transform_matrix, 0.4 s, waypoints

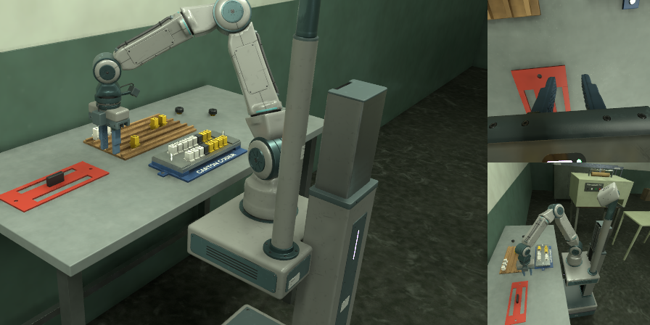R 459 213 86, 0 0 -100, -100 -2 0, 36. Base. Camera -621 1141 723, 51 -75 -43, -81 -59 7
matrix: 0.018 -1.000 -0.001 0.459 -1.000 -0.018 -0.001 0.213 0.001 0.001 -1.000 0.086; gripper: 0.036
base: 0.000 0.000 0.000

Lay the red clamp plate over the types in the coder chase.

matrix: 0.028 -1.000 -0.004 0.496 -1.000 -0.028 0.007 0.306 -0.007 0.003 -1.000 0.085
base: 0.000 0.000 0.001
